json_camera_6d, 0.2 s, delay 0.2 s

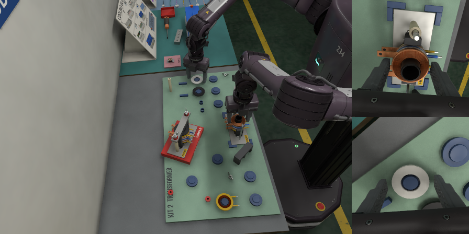R 101 -189 1205, 9 61 79, 89 31 -34, 72. L 246 9 980, 9 61 79, 100 -9 -4, 62. Base. Camera 1659, -9 -61 -79
{"right": {"position": [0.101, -0.189, 1.205], "rotation": [0.454, -0.728, 0.514, 0.887, 0.311, -0.343], "gripper": 0.072}, "left": {"position": [0.246, 0.009, 0.980], "rotation": [-0.049, -0.789, 0.612, 0.995, -0.092, -0.038], "gripper": 0.062}, "base": [0.000, 0.000, 0.000]}

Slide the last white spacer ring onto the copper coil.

{"right": {"position": [0.101, -0.190, 1.203], "rotation": [0.454, -0.728, 0.513, 0.887, 0.312, -0.341], "gripper": 0.048}, "left": {"position": [0.247, 0.007, 0.978], "rotation": [-0.049, -0.790, 0.611, 0.995, -0.091, -0.037], "gripper": 0.070}, "base": [0.000, 0.000, 0.000]}
